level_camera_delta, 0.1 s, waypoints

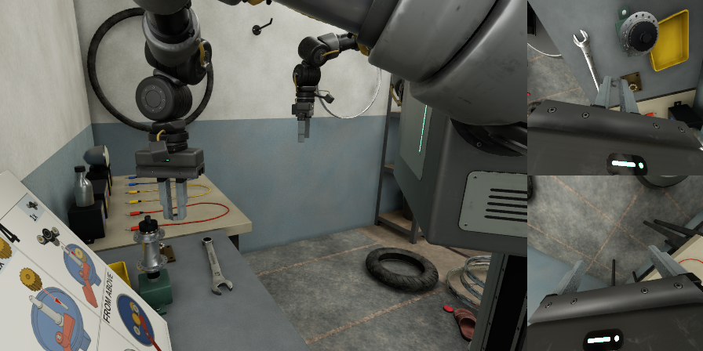R 145 138 1044, 0 100 0, -29 0 -96, 110. L -167 213 518, 1 100 0, -99 1 10, 16. Camera 1146, 0 26 97, 100 -1 0

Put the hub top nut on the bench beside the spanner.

R500500500500501500500 L508552530501598500497
